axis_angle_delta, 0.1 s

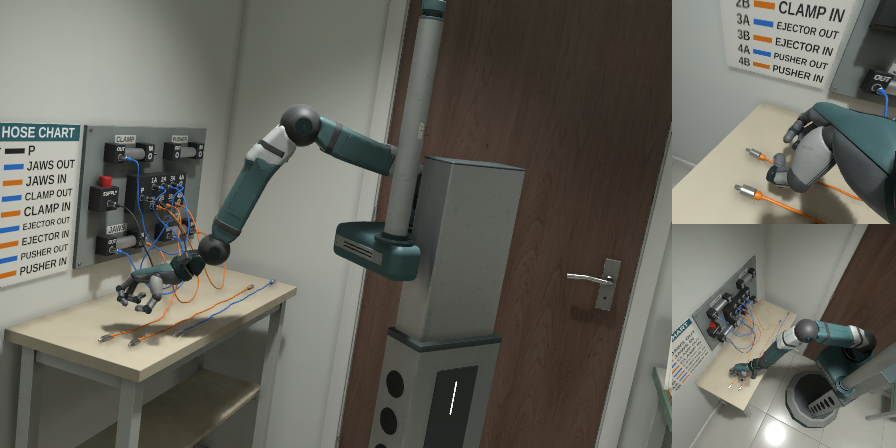R 297 620 65, -23 49 -84, 84 54 9, 11, tips 18 28 106, 17 66 108, 6 44 74. Base. Camera -1160 1144 602, 79 -58 -18, -56 -81 15

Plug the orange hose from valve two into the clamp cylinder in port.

position: 1.4 0.5 -1.1; rotation: 0.44 0.52 -0.73 4.4; gripper: 1.1; thumb: 0.0 0.0 0.0; index: 0.0 0.0 0.0; middle: 0.0 0.0 0.0
base: 0.0 0.0 0.0
